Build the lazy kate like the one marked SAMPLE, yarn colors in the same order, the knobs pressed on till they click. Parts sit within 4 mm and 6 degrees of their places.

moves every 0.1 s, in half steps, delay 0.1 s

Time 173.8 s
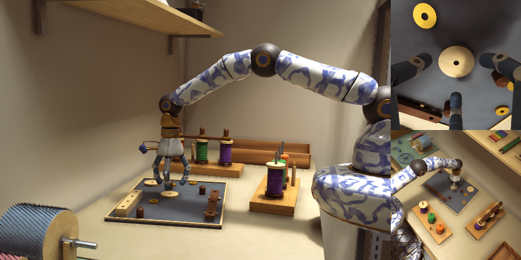C508 R482590559501600500510500599068t500458647i536521646m463521647e550491533

R499532502
R500534500
R500530500
R500520500
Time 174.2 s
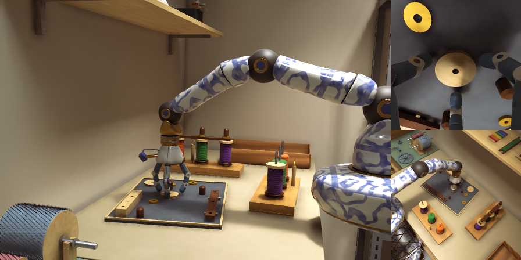C508 R482597559501600500510500599068t500458647i536521646m463521647e549495534

hold
hold
hold
Rt500505500i496498500m504497500
hold
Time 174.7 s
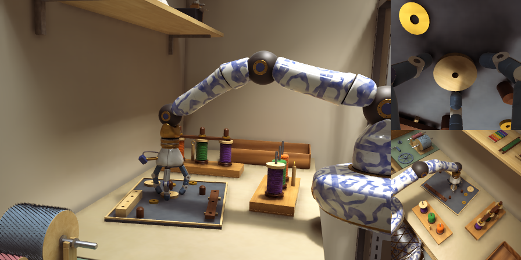C508 R482598559501600500510500599068t500458647i536521646m464521646e548496534

Rt500505500
R500504500499500502500t500505500i496498500
Rt500505500i496498500m504498500
Rt500505500i496498500
